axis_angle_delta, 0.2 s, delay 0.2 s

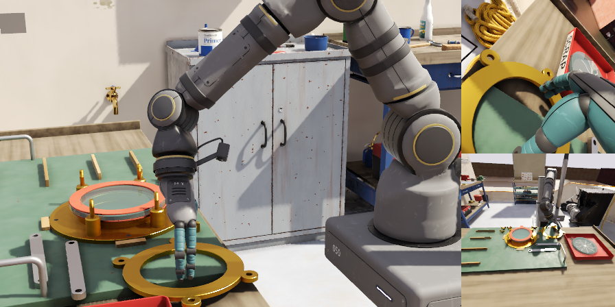R 441 -22 46, -3 -13 -99, 22 97 -13, 81, tips 13 -13 101, 17 92 103, 3 92 104. Base. Camera 645 873 476, -28 -92 -29, -95 30 -1

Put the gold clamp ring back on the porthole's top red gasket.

position: -0.1 0.0 -2.6; rotation: 0.29 -0.80 -0.52 0.1; thumb: 0.0 -0.2 -0.1; index: 0.0 0.1 -0.1; middle: 0.0 0.2 -0.1
base: 0.0 0.0 0.0
